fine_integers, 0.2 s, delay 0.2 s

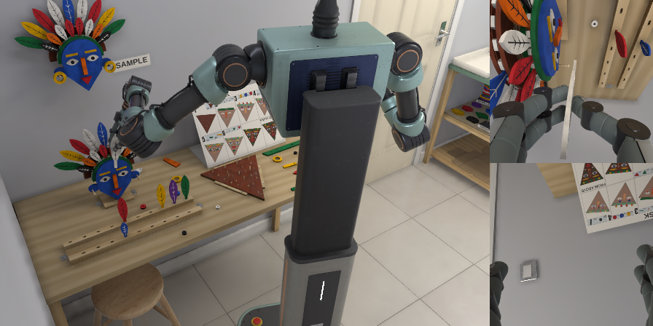R 526 -238 1225, 77 19 -60, -15 98 12, 126, tips 0 -75 146, 12 74 147, -12 74 147. L 392 595 1068, -8 45 -89, -96 -29 -6, 0, tips 0 7 145, 12 -9 146, -12 -9 146. Base. Camera -1028 451 1979, 79 -18 -58, -22 -98 1
52614,-23761,122546,-1052,22250,2135,12610,0,-7491,14557,1151,7367,14672,-1152,7368,14672,39212,59521,106816,-22390,16351,4922,0,0,659,14476,1151,-852,14632,-1151,-870,14587,0,0,0

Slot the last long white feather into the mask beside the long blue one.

52653,-23771,122529,-1049,22255,2149,12610,0,-7487,14559,1151,7360,14675,-1152,7360,14675,45800,57777,112827,-21631,15970,5305,0,0,-1308,13385,1152,637,13930,-1151,620,13905,1,-3,-2
